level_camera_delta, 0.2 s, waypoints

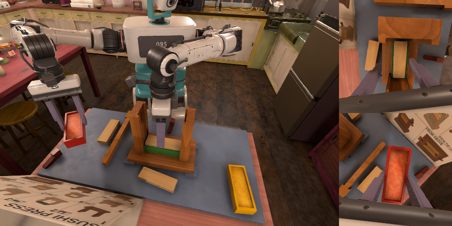R -331 424 413, 5 99 -13, -92 0 -39, 58. L -22 431 379, -3 100 0, 1 0 100, 78. Base. Camera 582, 1 67 75, 100 -2 0

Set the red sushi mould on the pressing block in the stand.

R534446498500481500488 L497463479499468505504 B500500500
